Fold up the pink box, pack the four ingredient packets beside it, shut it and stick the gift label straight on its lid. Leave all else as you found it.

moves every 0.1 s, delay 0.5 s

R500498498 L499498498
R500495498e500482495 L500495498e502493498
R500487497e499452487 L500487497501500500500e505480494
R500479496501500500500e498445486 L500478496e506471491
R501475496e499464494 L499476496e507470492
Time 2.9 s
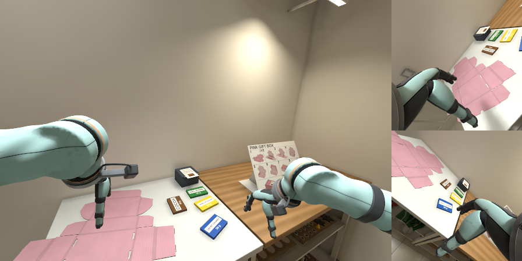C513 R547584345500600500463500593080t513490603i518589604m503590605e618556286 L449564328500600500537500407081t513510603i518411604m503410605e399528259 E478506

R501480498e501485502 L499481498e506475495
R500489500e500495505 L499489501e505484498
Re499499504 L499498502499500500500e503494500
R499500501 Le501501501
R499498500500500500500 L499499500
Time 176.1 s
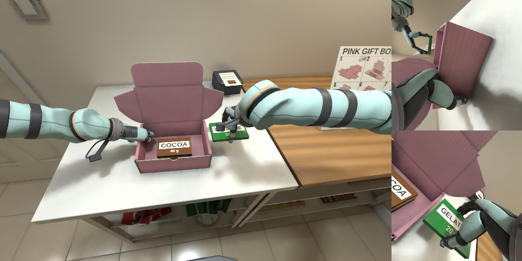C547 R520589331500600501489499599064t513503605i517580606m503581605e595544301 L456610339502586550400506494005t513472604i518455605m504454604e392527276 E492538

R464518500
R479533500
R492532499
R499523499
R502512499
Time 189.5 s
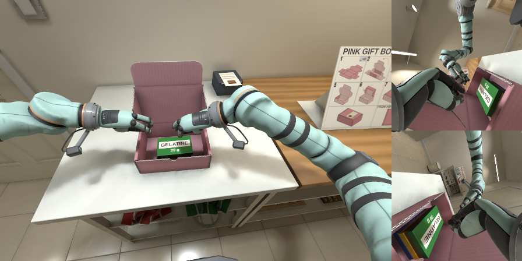C547 R490581327462585535408469477000t511537601i520542605m503541605e591578297 L464582324551579534414551510009t510472602i519451607m503450606e377537261 E492538

R498477508495502501500t501496501i499505500m501504500 L488500493494499503500t501502501i500497500m500497500
R498477508495502502500t501493501i499508499m501508500 L490501496494499502500t501506501i500494500m500494500
R498478508495502502500t501498501i499503500m500503500 L491504498494500502500t501502501i500498500m500498500
R498478508495502502500t501494501i499507500m500507500 L493506500494500503500t501506500i500494500m500494500
R498478508495503501500t501498501i499502500m500503500 L494507503493499503500t500501500i500499500m500499500
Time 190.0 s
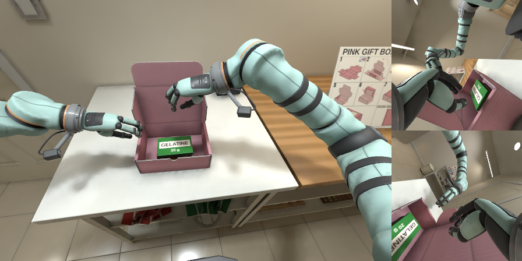C547 R488563331461588528408464484010t510527603i520550606m503549605e587566304 L456583319547584527412548504022t512478604i518443606m503444605e374533255 E492538

R497478508494503501500t501493500i499507499m500507500 L495508504493500502500t500506500i500494500m501494500
R496479509495502502500t501499500i499501499m500502500 L496509505493500502500t500501500i500499500m501499500
R495481511495502502500t501494500i500506499m500506500 L496510506493499502500t500506500i500494500m500493500
R495482512495503501500t501498500i500502500m500502500 L497511506494499502500t500501500i500499500m500499500
R494483513495503501500t501493500i500507500m500507500 L499515505495500502500t500506500i500494500m500494500
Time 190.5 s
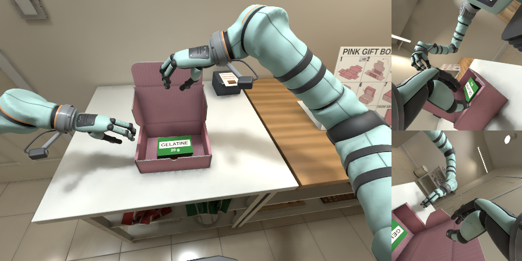C547 R487551336460589520408461492026t511520604i518559606m503558605e583558307 L451585319543589517410544497035t513484605i518437606m503437606e375532255 E492538

R493484514495502502500t500498500i500502500m500502500 L502519503496500502500t500506500i500495500m500495500
R492484515495503502500t500493500i500507500m500507500 L502516501t500505500
R491486516495503502500t500498500i500502500m500502500 L501509500
R491492519495502502500t500493500i500507500m500507500 L501505499
R492502521496502501500t500494500i500505500 L501506498
